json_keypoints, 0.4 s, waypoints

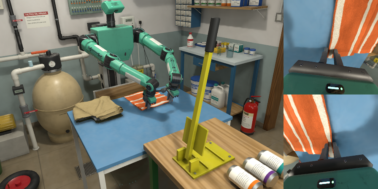R 707 -37 846, -38 1 -93, 92 -1 -38, 16. L 706 152 848, -37 1 -93, -93 0 37, 20. Base. Camera 1970 -732 1586, -81 42 -41, 48 88 -5
{"right": {"points": [752.3, -37.2, 957.5, 690.1, -36.4, 853.3, 723.3, -36.8, 839.7]}, "left": {"points": [751.2, 151.3, 959.2, 687.7, 152.2, 855.5, 725.2, 152.2, 840.4]}, "base": [0.0, 0.0, 0.000]}

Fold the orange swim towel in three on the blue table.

{"right": {"points": [751.6, -36.0, 971.3, 684.5, -35.4, 867.6, 738.8, -36.1, 848.5]}, "left": {"points": [750.8, 151.2, 971.0, 684.0, 152.4, 867.2, 737.9, 152.4, 848.3]}, "base": [-0.2, 0.0, 0.000]}
